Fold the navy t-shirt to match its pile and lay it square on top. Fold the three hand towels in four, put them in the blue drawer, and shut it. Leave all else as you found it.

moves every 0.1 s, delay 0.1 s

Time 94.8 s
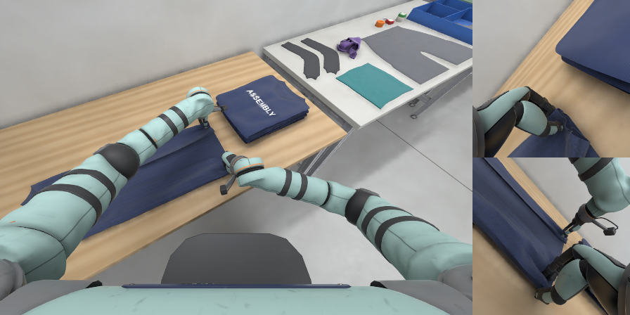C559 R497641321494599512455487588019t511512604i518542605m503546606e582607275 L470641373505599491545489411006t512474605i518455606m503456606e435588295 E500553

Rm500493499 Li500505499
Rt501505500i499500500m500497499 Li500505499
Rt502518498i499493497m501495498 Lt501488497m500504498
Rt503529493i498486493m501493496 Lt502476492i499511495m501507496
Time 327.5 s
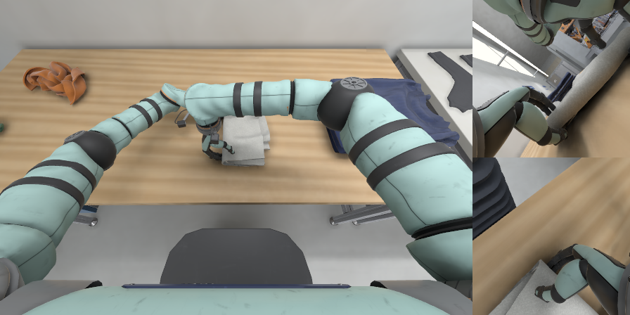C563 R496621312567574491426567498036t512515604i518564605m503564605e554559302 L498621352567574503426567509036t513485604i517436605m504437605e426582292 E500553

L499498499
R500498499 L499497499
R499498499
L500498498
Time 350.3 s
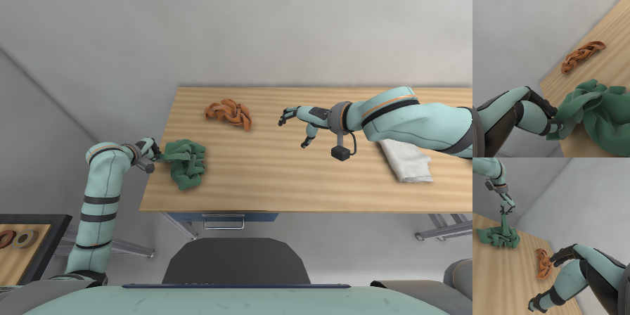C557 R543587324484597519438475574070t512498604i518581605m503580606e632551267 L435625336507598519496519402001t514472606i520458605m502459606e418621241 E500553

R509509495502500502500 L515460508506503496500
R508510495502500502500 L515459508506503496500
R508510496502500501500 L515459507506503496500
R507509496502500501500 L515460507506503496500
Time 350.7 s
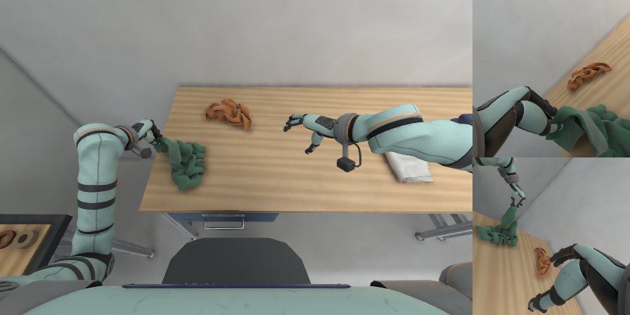C557 R547592322481596522439471573070t512498604i518581605m503580606e634552261 L442608340513595527493528404001t514472606i520458605m502459606e419619251 E500553

R507509496503500502500 L514460506506502496500
R506508497503500502500 L514459505507500496500e508492525
R506508497502501502500 L514458504508500496500e510491525
R507509496502501502500 L515458504508500496500
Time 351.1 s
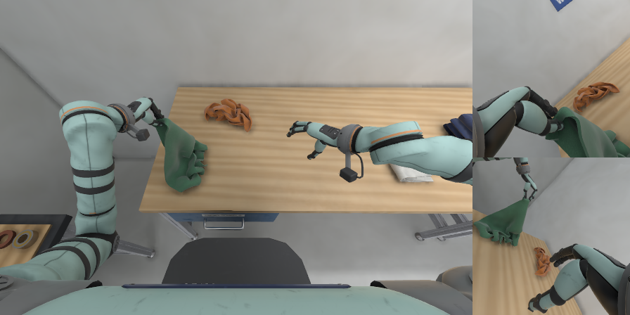C557 R550596321479594526439467572070t512498604i518581605m503580606e636554256 L448590343519591535492537408001t514472606i520458605m502459606e421615263 E500553

R506509496503500502500 L514459504507500496500
R505509497503500502500 L514459504507500496500
R505509497503500502500 L514459503507500496500
R505509497503500502500 L515460503507500496500
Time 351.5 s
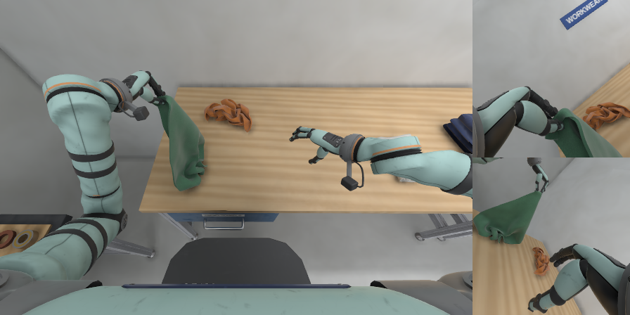C557 R552601321476592529441462571070t512498604i518581605m503580606e637556251 L455572346525586545495548412001t514472606i520458605m502459606e424610275 E500553

R505509497503500502500 L516459503508500496500e515483525
R505510497503500502500 L515459502508500496500
R504510497503500502500 L515459502508499496500
R503510496502500502500 L515461502507499496500
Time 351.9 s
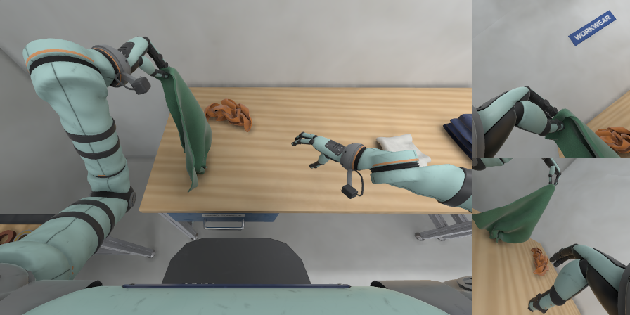C557 R555606320473590533442457569070t512498604i518581605m503580606e638560246 L462555348529579554498557418001t514472606i520458605m502459606e430602286 E500553

R502507497502500502500 L512468501506500497500
R502505498 L508477500504500498500
L503487499
hold
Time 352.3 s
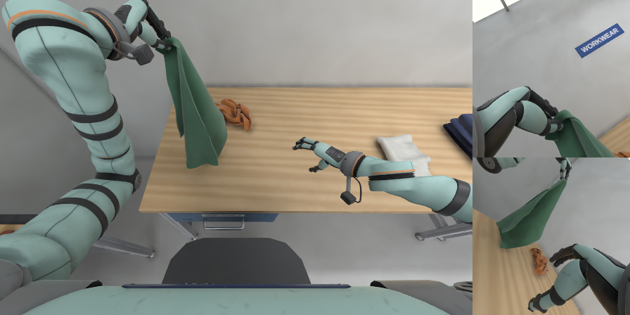C557 R556610319470588536443453568070t512498604i518581605m503580606e638565243 L468541349532573560501563423001t514472606i520458605m502459606e434594294 E500553

L498498498501500499500
hold
hold
L499499499
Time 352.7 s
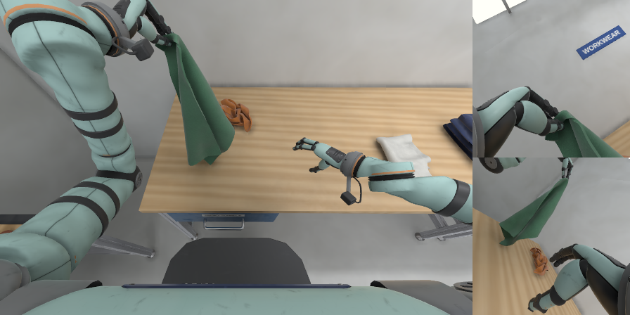C557 R556610319470589536443453568070t512498604i518581605m503580606e638565242 L468540349533572561502564423001t514472606i520458605m502459606e434593294 E500553

hold
R498499499
hold
R498498498
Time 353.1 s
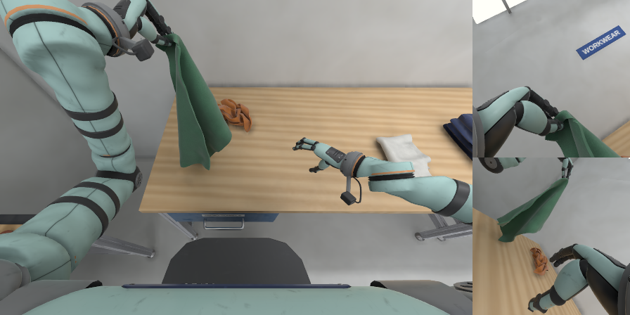C557 R556610319470589536443453568070t512498604i518581605m503580606e638565243 L468540349533572561502564423001t514472606i520458605m502459606e434593294 E500553

hold
hold
hold
hold
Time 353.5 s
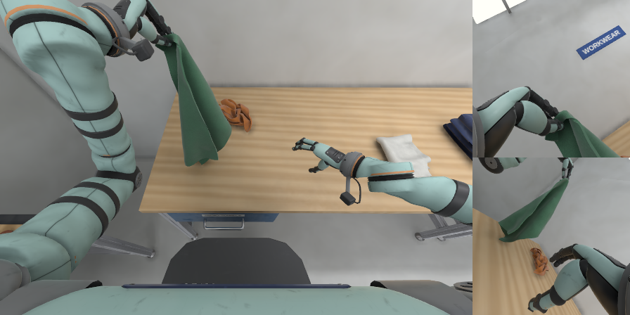C557 R556610319470589536443453568070t512498604i518581605m503580606e638565243 L468540349533572561502564423001t514472606i520458605m502459606e434593294 E500553

R499496499 L499496498
R499490499501500500500e499496498 L499489498e496490499
R499482499e499490496 L499481498501500500500e492481496
R499475498e499483497 L499475497e491475496
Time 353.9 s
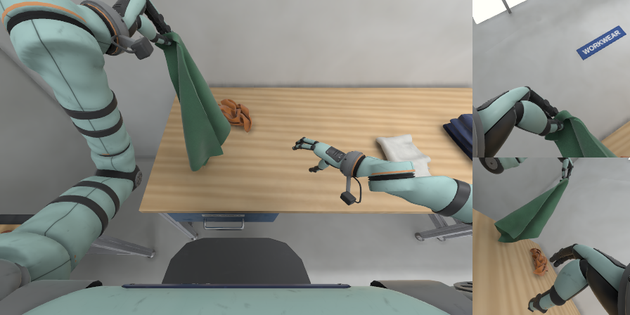C556 R556609319470588536443453568070t512498604i518581605m503580606e638565242 L468539350533572561502564423001t514472606i520458605m502459606e434592295 E500553

R499473498e499480499 L498474497e492473498
R499476499e499481499 L499476498e493475498
R499480500e499483499 L499480499e494479496
R499482500e499484499 L499482500e495481495
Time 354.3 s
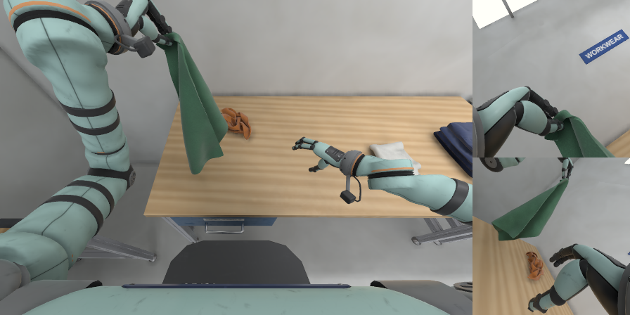C555 R556608322470588537443453568070t512498604i518581605m503580606e637567245 L468538352533572562502565424001t514472606i520458605m502459606e430591297 E500553

R500481499e499484498 L499481500e494479496
R500482498e499485498 L499482499e493479496
R499487498e498489498 L499487499e492484493
Re498496499 Le493491494
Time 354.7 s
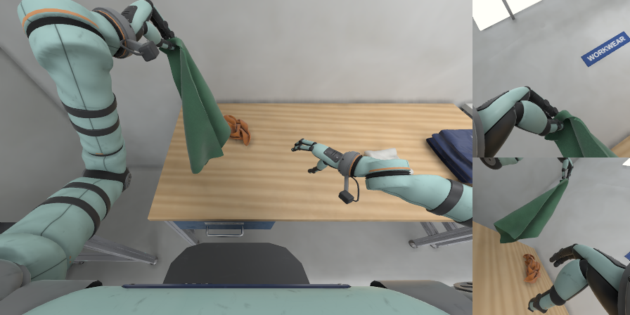C554 R556609324470588536443453568070t512498604i518581605m503580606e637568245 L468539354533572562502565424001t514472606i520458605m502459606e428591297 E500553

hold
hold
hold
hold
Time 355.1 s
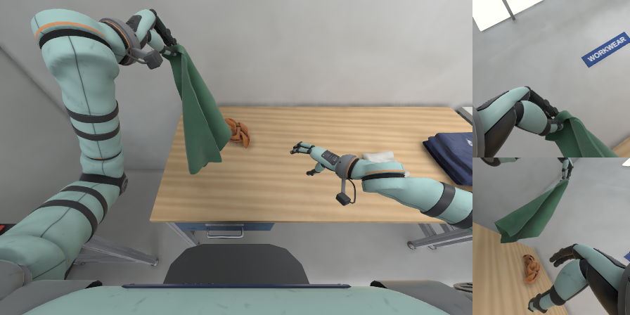C554 R556612325470588536443453568070t512498604i518581605m503580606e636571246 L468542355533572562502565424001t514472606i520458605m502459606e426592296 E500553

hold
L499498497500500500500
B500495500
R499498499 B499486500
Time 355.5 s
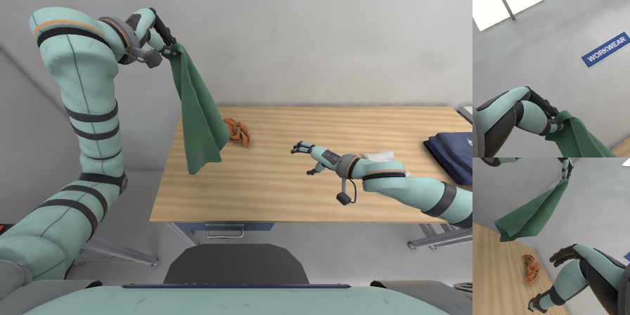C554 R556612325470588536443453568070t512498604i518581605m503580606e636570246 L468542355533572562502565424001t514472606i520458605m502459606e426592296 E500553

L502497499 B499475500
R506499499500500501500 B499465500
R508500499 B498457500
B497450500
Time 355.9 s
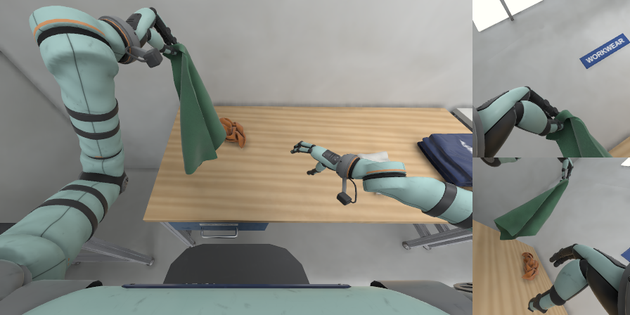C554 R557611325471588536443453568070t512498604i518581605m503580606e639570245 L469542355533572561502565424001t514472606i520458605m502459606e429592296 E500553

B498443499
B498438499
B497436500
B497435500
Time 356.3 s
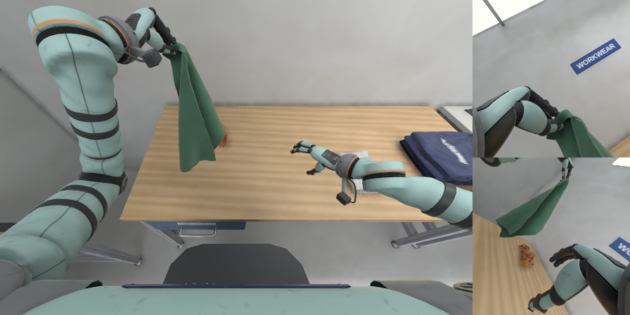C554 R556611325470588536443453568070t512498604i518581605m503580606e637571246 L468541355533572561502565424001t514472606i520458605m502459606e426592296 E500553

B497434500
B497437500
B497440499
B498445499
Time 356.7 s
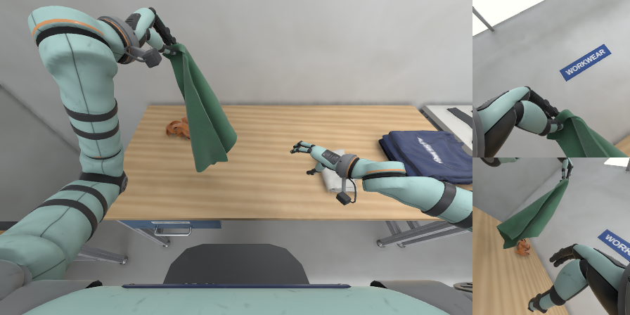C554 R556612325470588536444453568070t512498604i518581605m503580606e636570246 L468541355532572561501565424001t514472606i520458605m502459606e425592296 E500553

B498452500
B498460500
B499469500
B500478500
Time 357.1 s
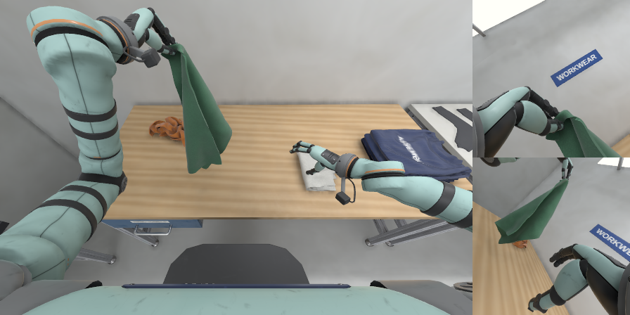C554 R555612325470588536444453568070t512498604i518581605m503580606e634571246 L467541355532572561501565424001t514472606i520458605m502459606e424592296 E500553

L495499499 B500488500
hold
hold
hold
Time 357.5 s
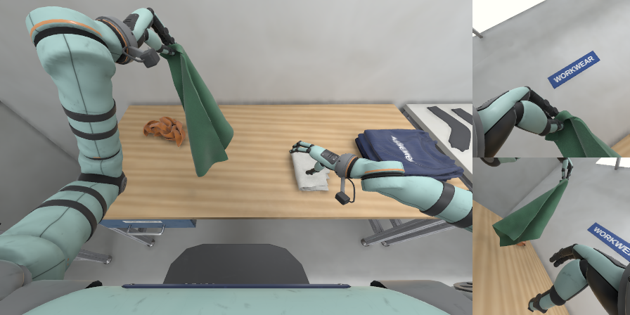C554 R555612325470588536444453568070t512498604i518581605m503580606e635571246 L467541355532572561502565424001t514472606i520458605m502459606e424592296 E500553

hold
hold
hold
hold
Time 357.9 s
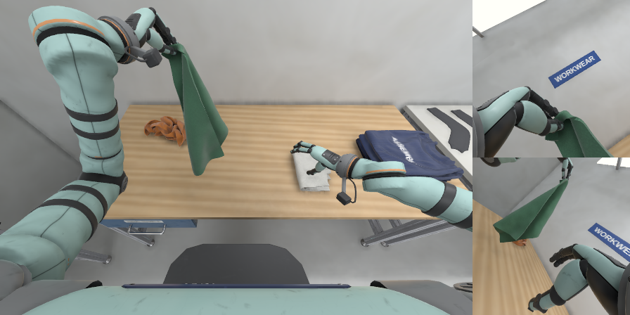C554 R556611325470588536443453568070t512498604i518581605m503580606e637570246 L468541355533572561502565424001t514472606i520458605m502459606e427592296 E500553

hold
hold
hold
hold
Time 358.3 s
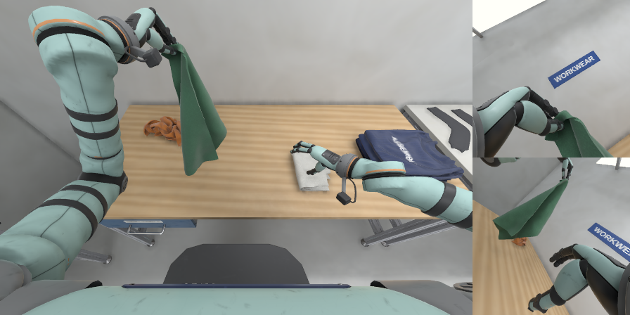C554 R556612325470588536444453568070t512498604i518581605m503580606e636570246 L468541355532572561502565424001t514472606i520458605m502459606e426592296 E500553

hold
hold
hold
hold
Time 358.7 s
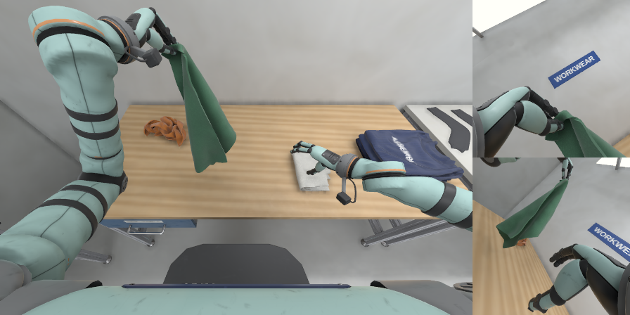C554 R556611325470588536444453568070t512498604i518581605m503580606e636570246 L468541355533572561502565424001t514472606i520458605m502459606e426592296 E500553

hold
hold
hold
hold
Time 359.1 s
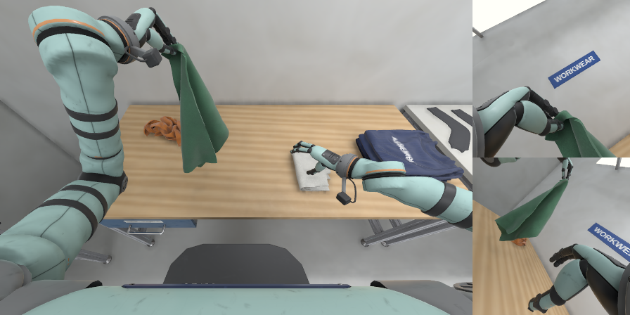C554 R556611325470588536444453568070t512498604i518581605m503580606e636570246 L468541355533572561502565424001t514472606i520458605m502459606e426592296 E500553

hold
hold
hold
hold
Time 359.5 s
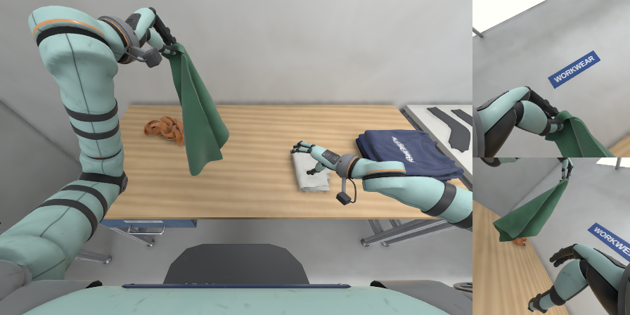C554 R556611325470588536444453568070t512498604i518581605m503580606e636570246 L468541355532572561502565424001t514472606i520458605m502459606e426592296 E500553

hold
hold
hold
hold
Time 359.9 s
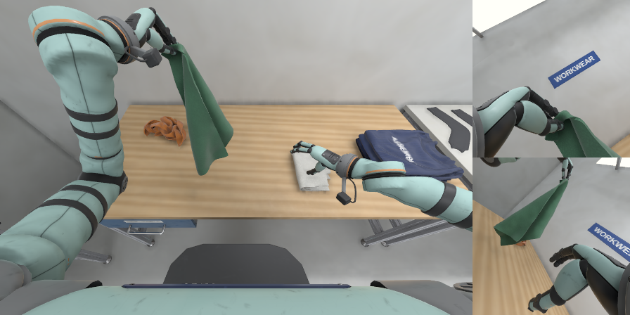C554 R556611325470588536444453568070t512498604i518581605m503580606e636570246 L468541355533572561502565424001t514472606i520458605m502459606e426592296 E500553

hold
hold
hold
hold
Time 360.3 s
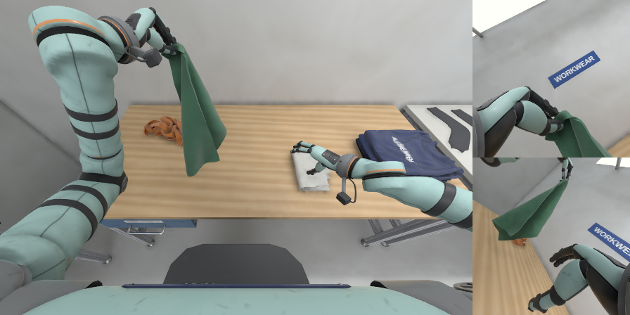C554 R556611325470588536444453568070t512498604i518581605m503580606e636570246 L468541355532572561502565424001t514472606i520458605m502459606e426592296 E500553

hold
hold
hold
hold
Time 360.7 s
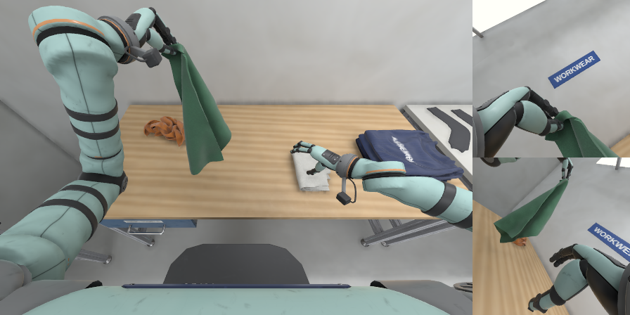C554 R556611325470588536444453568070t512498604i518581605m503580606e636570246 L468541355533572561502565424001t514472606i520458605m502459606e426592296 E500553

hold
hold
hold
hold
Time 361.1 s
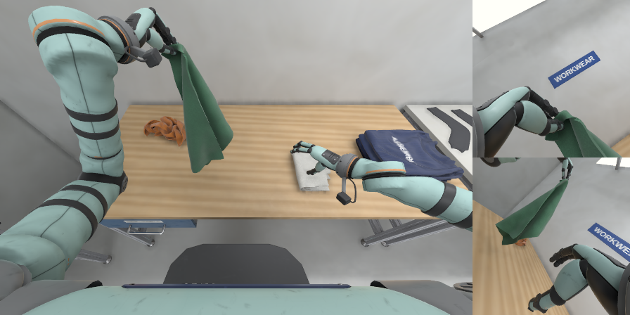C554 R556611325470588536444453568070t512498604i518581605m503580606e636570246 L468541355533572561502565424001t514472606i520458605m502459606e426592296 E500553

hold
hold
hold
hold
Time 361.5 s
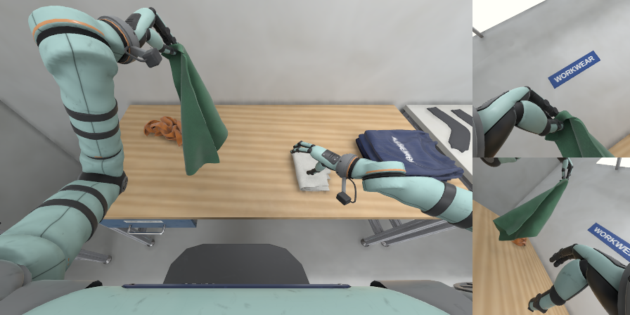C554 R556611325470588536444453568070t512498604i518581605m503580606e636570246 L468541355533572561502565424001t514472606i520458605m502459606e426592296 E500553

hold
hold
hold
hold
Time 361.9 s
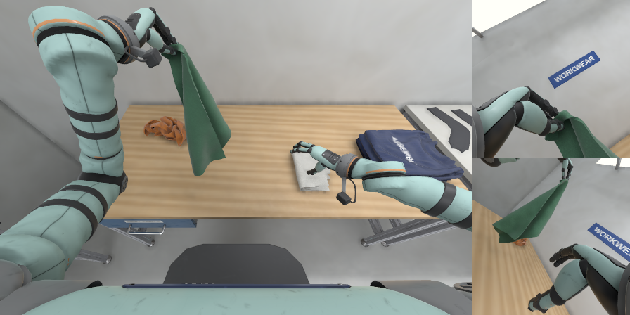C554 R556611325470588536444453568070t512498604i518581605m503580606e636570246 L468541355532572561502565424001t514472606i520458605m502459606e426592296 E500553

hold
hold
hold
hold
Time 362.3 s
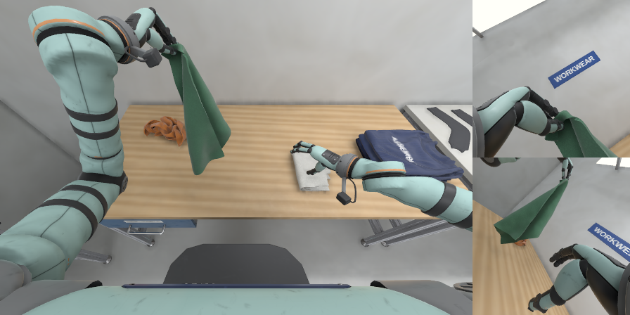C554 R556611325470588536444453568070t512498604i518581605m503580606e636570246 L468541355532572561502565424001t514472606i520458605m502459606e426592296 E500553

hold
hold
hold
hold
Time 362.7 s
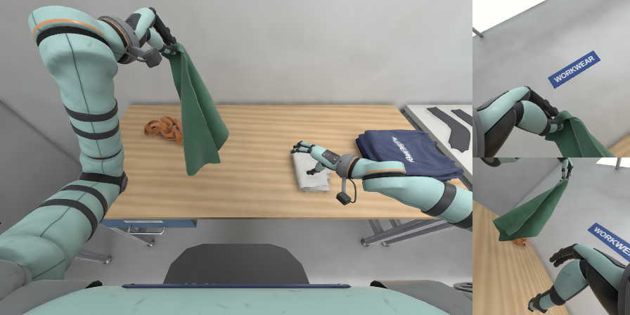C554 R556611325470588536444453568070t512498604i518581605m503580606e636570246 L468541355533572561502565424001t514472606i520458605m502459606e426592296 E500553

hold
hold
hold
hold
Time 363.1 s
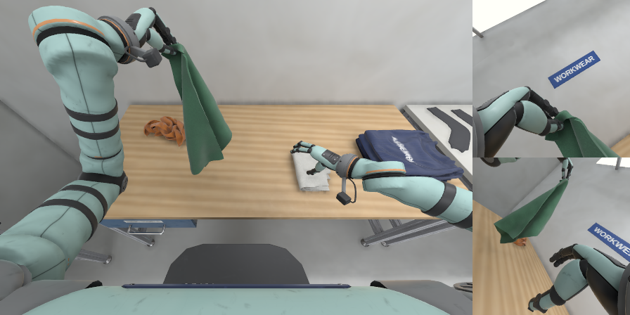C554 R556611325470588536444453568070t512498604i518581605m503580606e636570246 L468541355533572561502565424001t514472606i520458605m502459606e426592296 E500553

hold
hold
hold
hold
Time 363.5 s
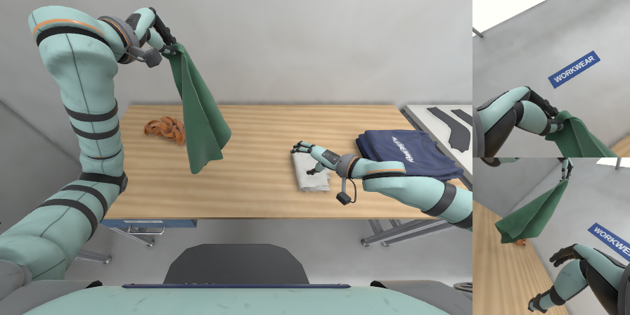C554 R556611325470588536444453568070t512498604i518581605m503580606e636570246 L468541355533572561502565424001t514472606i520458605m502459606e426592296 E500553

hold
hold
hold
hold
